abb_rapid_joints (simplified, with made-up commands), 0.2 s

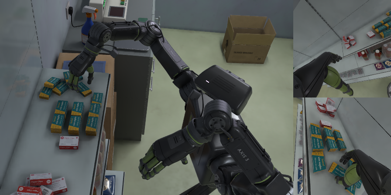R joints 134 54 -104 87 113 -75 4, 502 -255 1285, 1 1 -100, 85 52 1, 47, tips 15 15 124, 24 77 125, 6 78 126, -10 40 66, -22 39 60. L joints -1 138 55 82 125 -100 31, 328 274 1470, 0 0 -100, -100 0 0, 96, tips 15 12 123, 21 -106 124, 4 -106 125, -13 -107 122, -28 -104 102. Torso joints 460. Base. Camera 559 797 2302, -21 -67 -72, -97 22 8
T_ROB_R: MoveAbsJ [134.2,53.6,-104.2,86.8,113.3,-75.3,3.6], v10, fine, tool0;
T_ROB_R: g_MoveTo 47.2;
T_ROB_R: Set_thumb [15.1,15.5,124.2];
T_ROB_R: Set_index [23.9,77.5,125.2];
T_ROB_R: Set_middle [6.3,77.9,125.5];
T_ROB_R: Set_ring [-9.7,40.1,65.6];
T_ROB_R: Set_little [-21.5,38.8,59.6];
T_ROB_L: MoveAbsJ [-0.5,137.7,54.7,81.8,125.2,-99.6,30.6], v10, fine, tool0;
T_ROB_L: g_MoveTo 96.0;
T_ROB_L: Set_thumb [15.0,12.0,123.1];
T_ROB_L: Set_index [21.1,-105.6,124.2];
T_ROB_L: Set_middle [4.0,-106.2,125.3];
T_ROB_L: Set_ring [-12.6,-106.9,121.5];
T_ROB_L: Set_little [-28.2,-104.4,102.2];
Set_torso [459.9];
Set_base [0.0,0.0,0.0];

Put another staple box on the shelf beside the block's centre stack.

T_ROB_R: MoveAbsJ [132.8,54.7,-104.5,89.0,112.1,-74.2,4.3], v100, fine, tool0;
T_ROB_R: g_MoveTo 37.2;
T_ROB_R: Set_thumb [15.1,20.4,124.2];
T_ROB_R: Set_index [23.9,72.6,125.2];
T_ROB_R: Set_middle [6.3,73.0,125.5];
T_ROB_R: Set_ring [-9.7,40.1,65.7];
T_ROB_R: Set_little [-21.3,38.7,59.7];
